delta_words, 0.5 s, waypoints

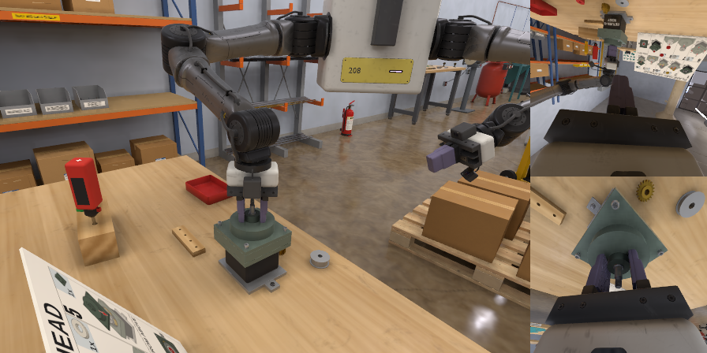R -18 325 549, 0 100 0, 100 0 2, 31. L 370 237 629, -88 43 -22, 24 0 -97, 0. Base. Camera 467, 1 41 91, 100 -2 0

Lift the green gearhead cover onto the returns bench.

R up 62 close 31 L open 1 B500500500
